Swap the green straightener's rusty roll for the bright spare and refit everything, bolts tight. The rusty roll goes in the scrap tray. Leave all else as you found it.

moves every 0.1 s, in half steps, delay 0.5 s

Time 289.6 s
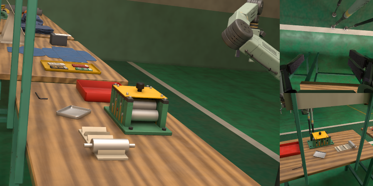C513 R635565788500600500536500407120e604532708

hold
B503500500
B510499500
B520497500
B530495500
B539494500
B548493500
B555491501
B561490501
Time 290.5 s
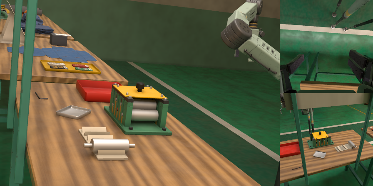C513 R632565787500600500536500407120e600532707

B566490500
B568490500
B569490500
B570489501
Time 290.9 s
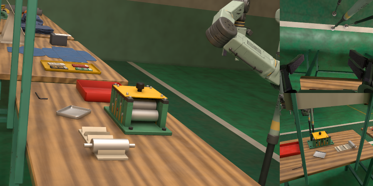C513 R613565783500600500536500407120e581532703

B567489500
B563490500
B559491500
B552492501
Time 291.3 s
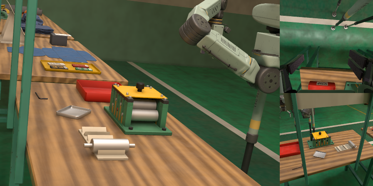C513 R585565776500600500537500407120e553532696

B546493501
B539494500
B528496500
B518498500
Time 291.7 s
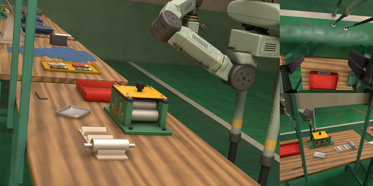C513 R557565770500600500537500407120e526532690

B508499500
hold
hold
hold
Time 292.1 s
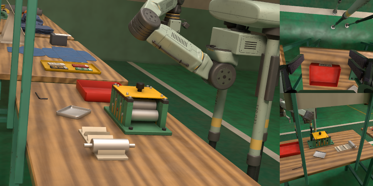C513 R540565766500600500537500407120e509532686

hold
hold
hold
R494500475500480500460
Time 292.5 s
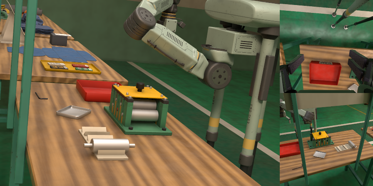C513 R539565766500600500537500407120e507532686

R487502448500458500460
R483502427500442500460
R482502422500436500460
R479502418500432500460
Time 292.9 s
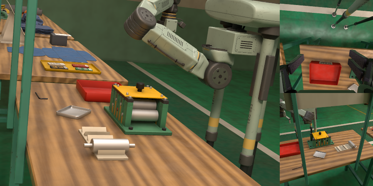C513 R539565766500600500537500407120e507532686

R480504416500432500460
R482504417498434499460
R480502416498432499500
R479502418498434499500
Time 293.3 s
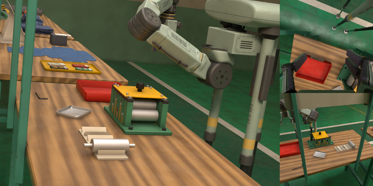C513 R535565752500600500569500427101e513531669

R480504416498432499500
R481504419500434500500
R481502419499434502500
R478502415497432501500
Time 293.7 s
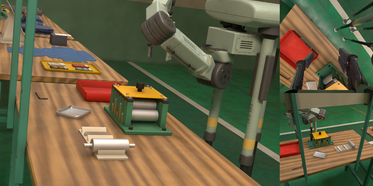C513 R531566735500600501595500469064e527532648

R479502418498432499500
R480502416498430499500
R481502419500434500500
R480502416499432502500
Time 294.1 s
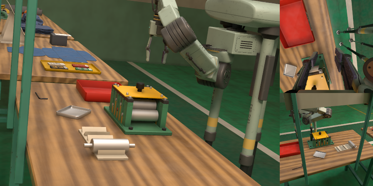C513 R527567717500600501598500518052e544534632

R478504415497432501500
R479504418498434499500
R479502418500432500500
R480502416499432502500
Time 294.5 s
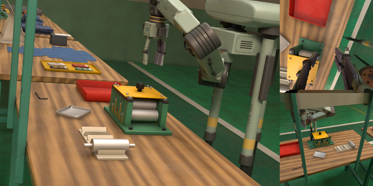C513 R523567699500600501578499563052e563535623

R480502416497432501500
R481502419498434499500
R481502419498434499500
R483502434499446502500
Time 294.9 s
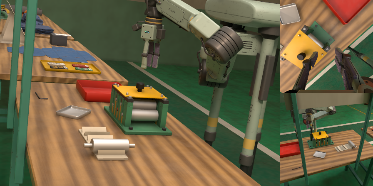C513 R519568682500600501538499593052e579535620

R487502448499458502500
R492502470499476502500
hold
hold
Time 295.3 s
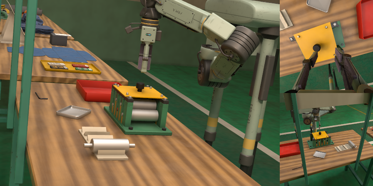C513 R515568664501600501489499599052e590533621

R499500502498500499500
hold
hold
hold
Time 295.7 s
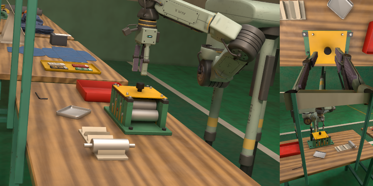C513 R513569657500600501469499595052e593532622

R498500499 B499500500
R492500498 B496500500
R489500496 B493500500
R490498497 B493500500
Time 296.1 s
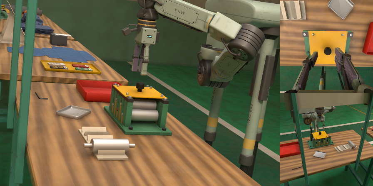C513 R513569657500600500469500595052e593531622

R494498499 B496500500
hold
hold
hold
hold
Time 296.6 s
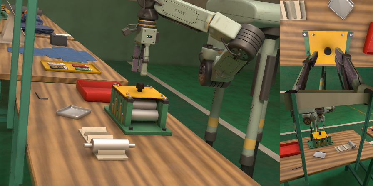C513 R513569657500600500469500595052e593531623

R501520503
R502538504
R504548505
R504548505
R506546506
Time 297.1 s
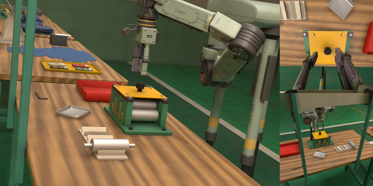C513 R513569657500600500469500595052e593531623

R504540505
R502524504
hold
hold
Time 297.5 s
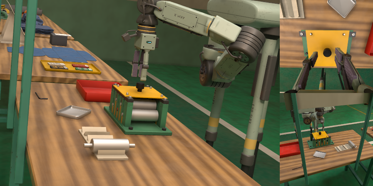C513 R513576658500600500469500595052e594535622

R498498499500500500460
R498500499500500500460
R500500500500500500460
R500500500500500500460
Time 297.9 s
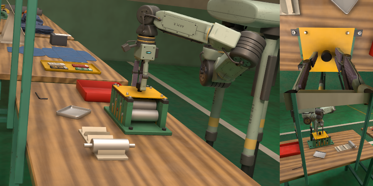C513 R514583659500600500469500595052e594537621

R500500500500500500460
R500500500500500500467
hold
hold
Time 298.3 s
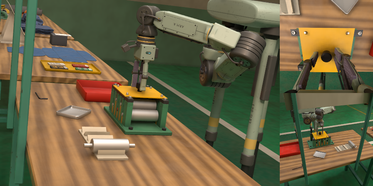C513 R514583659500600500469500595042e594537621

hold
hold
R500486500
R501468498
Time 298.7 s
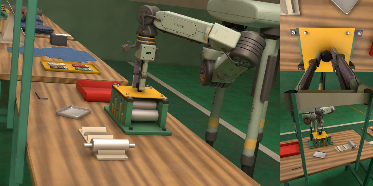C513 R514583659500600500469500595029e594537621

R505452487
R511448469
R519464437
R529482408
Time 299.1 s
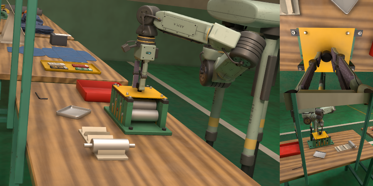C513 R514582659500600500469500595028e594536621

R536494393
R536496389
R535496390e551500512
R535498390e549492515
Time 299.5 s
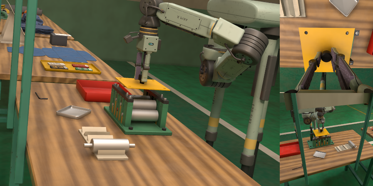C513 R516573652500600500469500595028e598535622

R535510395
R533530398
R527558411e529510506
R524580428e529512506
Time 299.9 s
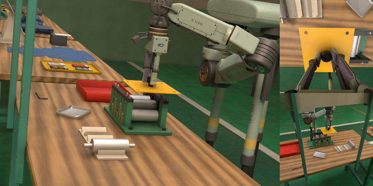C513 R524572629500600501469499595028e609540622

R518586446
R513584459
R507576476
R503568490
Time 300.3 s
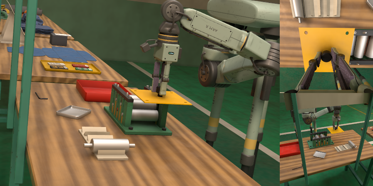C513 R530579608500600501469499595028e616542623

R501558498
R500548500
R500526500
R499506502
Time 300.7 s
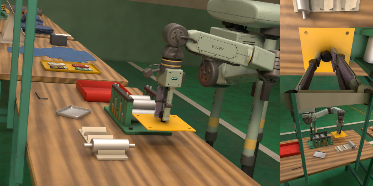C513 R534596599500600500469500595028e620549622

hold
hold
hold
R500508500
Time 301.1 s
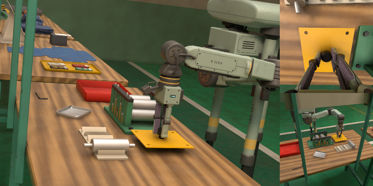C513 R534606598500600500469500595028e621554621

R500520500
R500524500
R500520500
R500510500
R500504500500500500523
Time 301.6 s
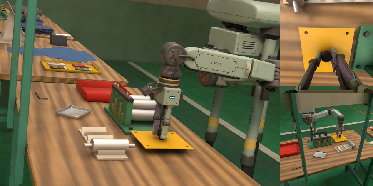C513 R534607598500600500469500595028e621554621

hold
hold
hold
hold
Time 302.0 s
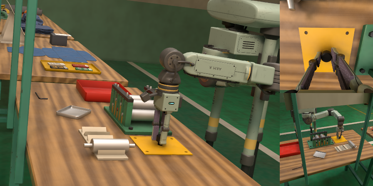C513 R534611598500600500469500595028e621556621

hold
hold
hold
R500478500
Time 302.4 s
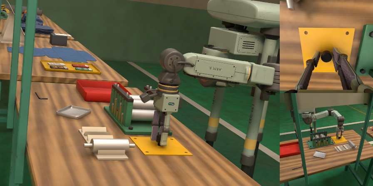C513 R533611598500600500469500595047e621557621

R500454500500498500463
R494436506500496500500
R485428514500494500500
R466426533500488500500
R447428550500480500500
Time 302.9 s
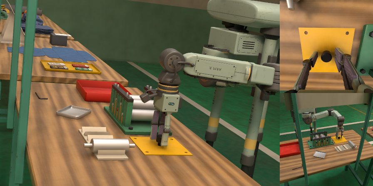C513 R534610598500600500469500595052e621556621

R436430560500476500500
R431432566500474500500
R429444569500474500500
R424454573500470500500
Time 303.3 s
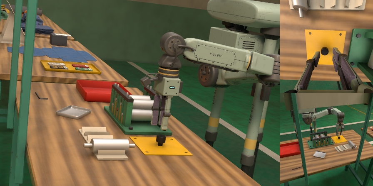C513 R530595602500600500464500593030e617548621

R420472576502468501500e422472502
R416488578502468501500e413498494
R415498580502468501500e410500498
R415500580500468500500e410494507
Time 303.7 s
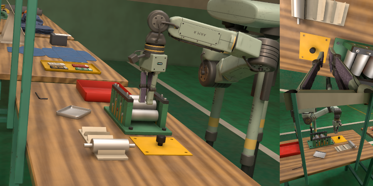C513 R516581615500600499448501585015e604537622

R416502578500468500500e405506506
R416508578499468502500e405510511
R417518576499468502500
R417522581501468503500e407510524
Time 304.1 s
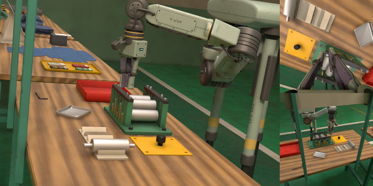C513 R498577632500600500429500571015e586533622

R419526577502468501500e407524524
R418530575502470501500e407522531
R420532576499470502500e413510541
R419532577499468502500e415506549
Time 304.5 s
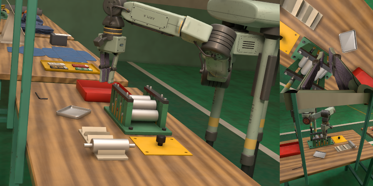C513 R480579648501600500415501552015e566533625

R418532579499468502500e416510555
R418530575501470503500
R418530575501470503500
R417532576499468502500
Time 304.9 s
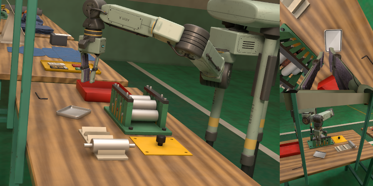C513 R463585665501600500405501532015e546537632

R419532577499468502500
R417532576501468503500
R417532576501468503500
R417532576499470502500
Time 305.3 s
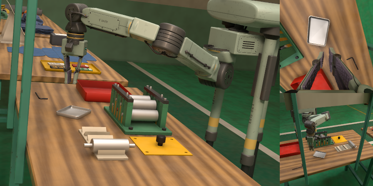C513 R446592681501600500400501509015e528540645

R422530572499472502500
R425528567501472503500
R439522552501476503500
R458516535498484503500
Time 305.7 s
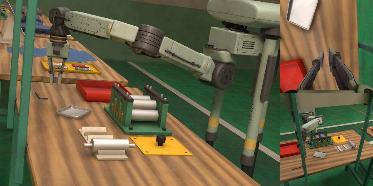C513 R428598698501600500401501486015e512545664

R478508517
R492502502499498502500
hold
R498500499
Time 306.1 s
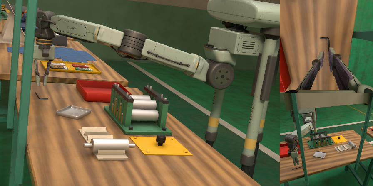C513 R414604712501600501406501467015e501554692

hold
hold
hold
R502518501
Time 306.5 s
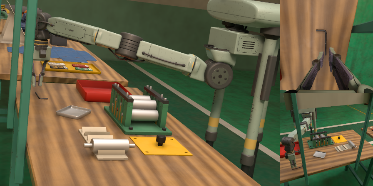C513 R411605714500600500407500463015e500556701

R502536504
R501542503
R501536503
R502526501500502500500
R501520498
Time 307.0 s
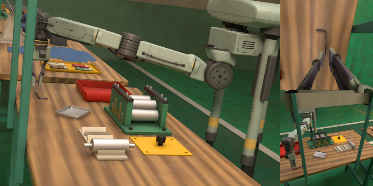C513 R411605714500600500407500463015e500556699

R500510500
hold
hold
R500506500500500500493
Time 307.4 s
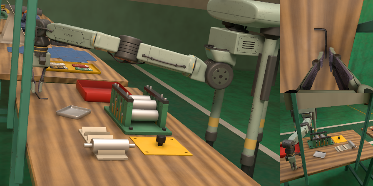C513 R411613715500600500407500464015e499559695

R500506500500500500493
R499506502500500500493
R497506501500500500490
hold
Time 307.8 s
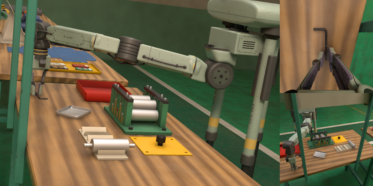C513 R411614714500600500407500464014e499559695

hold
hold
hold
hold
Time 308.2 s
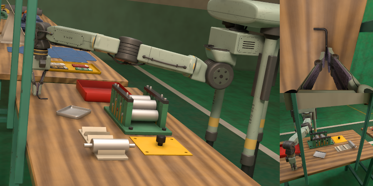C513 R412615715500600500407500464005e499559694

hold
R501478498
R506452494
R526440476
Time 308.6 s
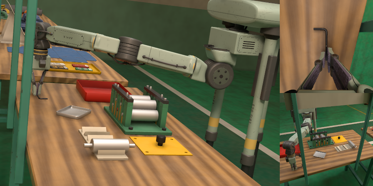C513 R412615715500600500407500464005e499559694

R547450456
R567456435
R580460429e558444376
R587460421
R588462419
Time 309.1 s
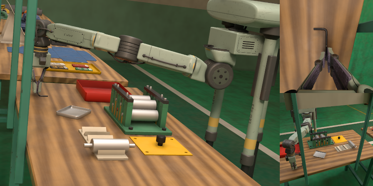C513 R412608714500600500407500464005e501554690

R588462419
R587462421e574486411
R589460420e578494416
R588462419
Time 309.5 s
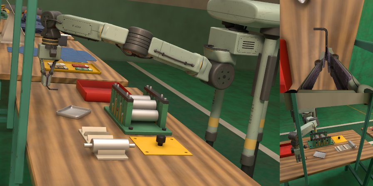C513 R427599701499600500407499464005e513543664

R588460419
R588460419
R589466418e589498444
R589474418e586520442
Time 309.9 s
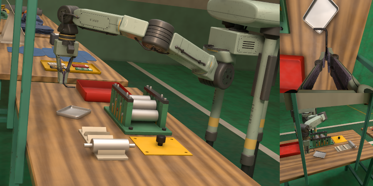C513 R445591684499600500407499464005e530538644

R590482416e591520449
R592488415e597512458
R591492417e599510466
R592496415
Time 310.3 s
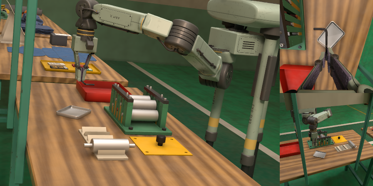C513 R463583667499600500407499464005e549534632

R590498416e603504484
R592496415e605498492
R591496417e598506496
R592496415e594514498
